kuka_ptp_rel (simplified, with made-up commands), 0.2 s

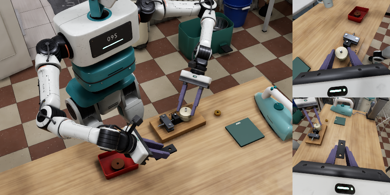R joints 74 30 -47 60 -83 87 -55, 626 -131 1060, 12 69 -71, 98 -17 0, 31. L joints 62 69 -76 119 -89 41 -22, 454 140 934, 31 -64 -70, -90 -44 0, 52. Torso joints 382. Base. Camera 1206 -596 2078, -57 41 -71, 61 79 -4

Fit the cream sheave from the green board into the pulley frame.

R: PTP_REL {A1 0.02, A2 -0.06, A3 -0.01, A4 -0.13, A5 -0.01, A6 0.01, A7 -0.07}
R: GRIP(0.4)
L: PTP_REL {A1 -0.51, A2 -0.21, A3 -0.25, A4 -0.41, A5 -0.24, A6 -0.51, A7 -0.40}
L: GRIP(42.4)
